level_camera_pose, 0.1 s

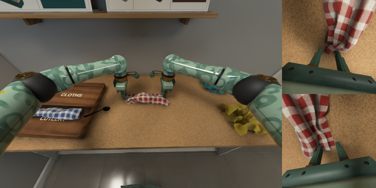R 141 429 418, -1 100 1, 1 -1 100, 41. L -104 428 408, 0 100 1, 0 1 -100, 41. Base. Head 0 46. Camera 1267, 0 72 70, 100 0 0
R535607354499600501501499600041 L474607352500600501500501400041 B500500500 E500500

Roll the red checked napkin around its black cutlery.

R535608355 L474608352
